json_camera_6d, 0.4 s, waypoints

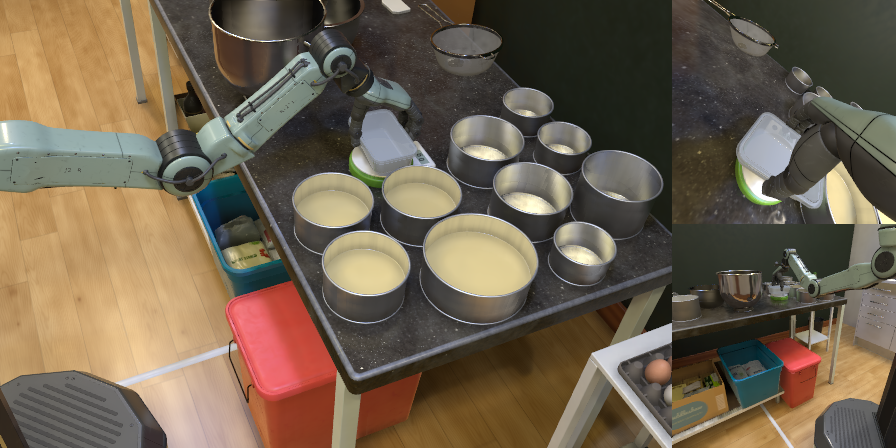R 92 -189 1569, -3 71 70, 92 -26 31, 88, tips 20 2 149, 27 110 150, 6 109 149, -16 109 145. Camera 1698, 4 -71 -70
{"arm": {"position": [0.092, -0.189, 1.569], "rotation": [-0.401, -0.653, 0.643, 0.915, -0.262, 0.306], "gripper": 0.088, "thumb": [0.020, 0.002, 0.149], "index": [0.027, 0.110, 0.150], "middle": [0.006, 0.109, 0.149], "ring": [-0.016, 0.109, 0.145]}}

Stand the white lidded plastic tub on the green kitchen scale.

{"arm": {"position": [0.092, -0.182, 1.576], "rotation": [-0.401, -0.653, 0.643, 0.915, -0.262, 0.306], "gripper": 0.073, "thumb": [0.018, 0.013, 0.149], "index": [0.028, 0.104, 0.151], "middle": [0.006, 0.106, 0.149], "ring": [-0.016, 0.106, 0.145]}}
